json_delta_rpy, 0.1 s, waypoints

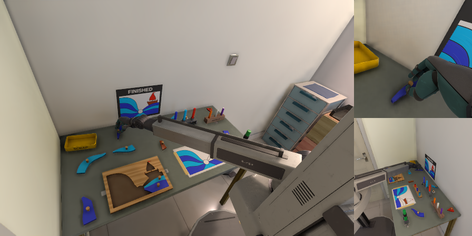R 653 728 36, 4 43 -90, 87 44 25, 19, tips 15 31 122, 24 65 123, 6 65 123, -9 31 78, -18 32 70. Base. Camera -215 612 851, 75 -22 -62, -18 -97 14

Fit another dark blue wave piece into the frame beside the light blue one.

{"arm": {"position": {"x": 0.8, "y": 0.1, "z": -5.5}, "grip": 0.16, "thumb": {"thumb_x": 0.0, "thumb_y": 3.0, "thumb_z": 0.0}, "index": {"index_x": 0.0, "index_y": -2.9, "index_z": 0.0}, "middle": {"middle_x": 0.0, "middle_y": -2.8, "middle_z": 0.0}, "ring": {"ring_x": 0.1, "ring_y": 0.0, "ring_z": -1.1}, "little": {"little_x": 0.2, "little_y": 0.2, "little_z": 0.6}}, "base": {"forward": 0.5, "left": -0.3, "turn_left": 0.0}}
